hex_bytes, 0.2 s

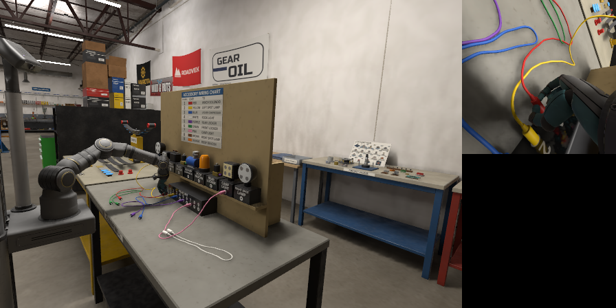R -383 479 1414, 38 92 -12, -62 34 71, 3, tips 14 27 90, 15 49 92, 5 38 53. Base. Camera 1383, 1 15 99, 100 -4 0

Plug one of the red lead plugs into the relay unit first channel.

7E6805804800800800FFF800800800800800800800800800800800800
